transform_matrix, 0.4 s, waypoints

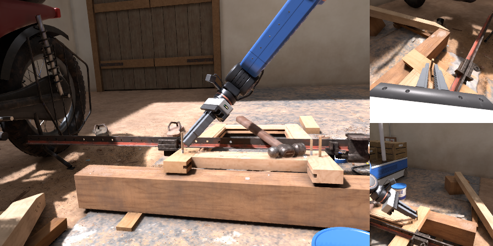R 598 915 185, -45 61 -65, 85 51 -11, 16. Camera -314 679 462, 94 25 -23, 24 -97 -6
matrix: -0.264 0.854 -0.449 0.598 0.609 0.509 0.609 0.915 0.748 -0.113 -0.654 0.185; gripper: 0.016

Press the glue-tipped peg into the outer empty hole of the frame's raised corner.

matrix: -0.268 0.851 -0.451 0.601 0.613 0.512 0.602 0.912 0.743 -0.115 -0.659 0.189; gripper: 0.034
